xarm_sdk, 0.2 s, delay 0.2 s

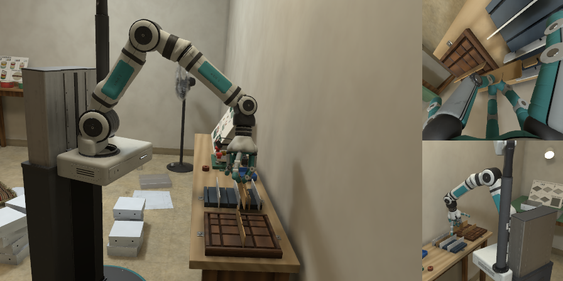R 582 69 127, 11 -30 -95, 93 36 -1, 2, tips 0 -6 146, 112 -36 129, 6 8 145, -7 9 146, -112 -36 129. Base. Camera 798 -960 551, -30 92 -27, 94 33 7
arm.set_servo_cartesian([582.0, 69.5, 127.5, -179.5, 18.7, 111.1])
arm.set_gripper_position(13)
arm.move_thumb(0.0, -6.2, 145.6)
arm.move_index(111.9, -36.1, 129.3)
arm.move_middle(6.3, 8.4, 145.3)
arm.move_ring(-6.7, 8.5, 145.6)
arm.move_little(-111.8, -36.1, 129.3)
base.move(0.0, 0.0, 0.0)

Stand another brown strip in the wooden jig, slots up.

arm.set_servo_cartesian([635.5, -12.7, 106.8, -179.7, 19.1, 111.0])
arm.set_gripper_position(0)
arm.move_thumb(0.0, 1.1, 141.1)
arm.move_index(112.1, -36.1, 129.1)
arm.move_middle(2.4, 3.2, 141.6)
arm.move_ring(-2.9, 4.0, 142.1)
arm.move_little(-112.1, -36.1, 129.1)
